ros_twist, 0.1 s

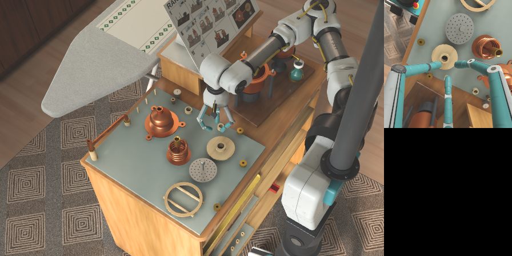R 433 -172 180, 0 0 -100, 100 -3 0, 30, tips 0 -22 200, 19 11 199, -18 11 199. Base. Camera -146 678 1615, 37 -45 -81, -81 -58 -4

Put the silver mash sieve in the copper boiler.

twist: {linear: {x: -0.005, y: 0.199, z: -0.082}, angular: {x: -0.01, y: -0.04, z: 0.04}}
gripper: {position: 0.030}
thumb: {thumb_x: 0.000, thumb_y: 0.000, thumb_z: 0.000}
index: {index_x: 0.000, index_y: 0.000, index_z: 0.000}
middle: {middle_x: 0.000, middle_y: 0.000, middle_z: 0.000}
cmd_vel: {linear: {x: 0.000, y: 0.000}, angular: {z: 0.00}}
